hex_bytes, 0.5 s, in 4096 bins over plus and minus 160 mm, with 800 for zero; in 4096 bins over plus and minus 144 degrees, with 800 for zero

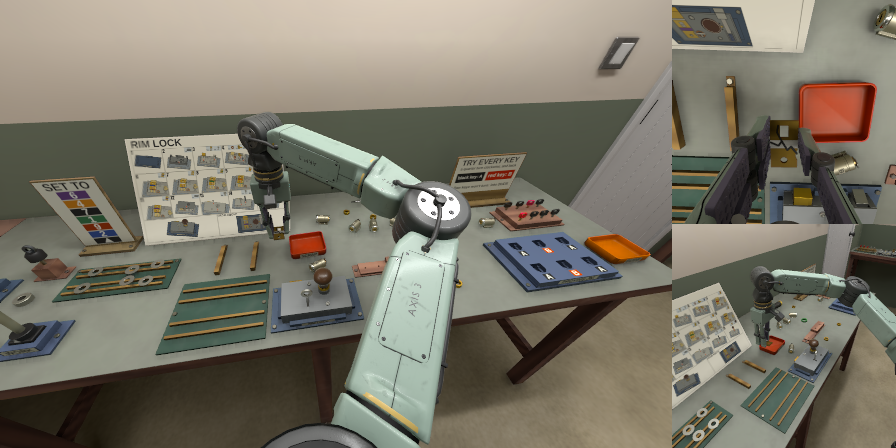R -152 399 497, -1 100 0, 98 1 18, 27. Base. Camera 489, 0 61 79, 100 0 0

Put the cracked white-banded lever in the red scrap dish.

865B2399F7FE7FC7E8E07800800800
